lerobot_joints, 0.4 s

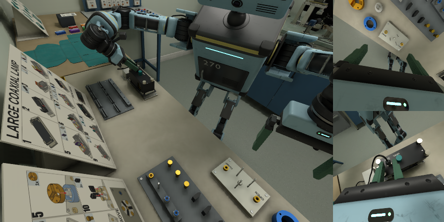R joints 137 69 -101 98 -41 107 75, 391 -340 952, -55 44 -70, 62 78 0, 23. L joints 145 32 -94 64 103 -106 32, 617 273 1049, 0 0 -100, 0 -100 0, 110. Torso joints 324. Base. Camera 912 133 1349, -63 -34 -70, -52 85 6
{"right_j1.pos": 136.9, "right_j2.pos": 69.0, "right_j3.pos": -101.0, "right_j4.pos": 97.9, "right_j5.pos": -41.4, "right_j6.pos": 107.1, "right_j7.pos": 74.5, "right_grip.pos": 21, "left_j1.pos": 144.9, "left_j2.pos": 32.4, "left_j3.pos": -93.7, "left_j4.pos": 63.6, "left_j5.pos": 103.1, "left_j6.pos": -105.8, "left_j7.pos": 32.4, "left_grip.pos": 100, "t1.pos": 323.6, "forward.pos": 0.0, "left.pos": 0.0, "turn_left.pos": 0.0}

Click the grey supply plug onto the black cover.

{"right_j1.pos": 144.9, "right_j2.pos": 66.7, "right_j3.pos": -101.2, "right_j4.pos": 93.5, "right_j5.pos": -43.4, "right_j6.pos": 111.9, "right_j7.pos": 75.7, "right_grip.pos": 45, "left_j1.pos": 145.0, "left_j2.pos": 32.5, "left_j3.pos": -93.6, "left_j4.pos": 63.6, "left_j5.pos": 103.1, "left_j6.pos": -105.9, "left_j7.pos": 32.5, "left_grip.pos": 100, "t1.pos": 322.9, "forward.pos": -0.1, "left.pos": 0.0, "turn_left.pos": 0.0}
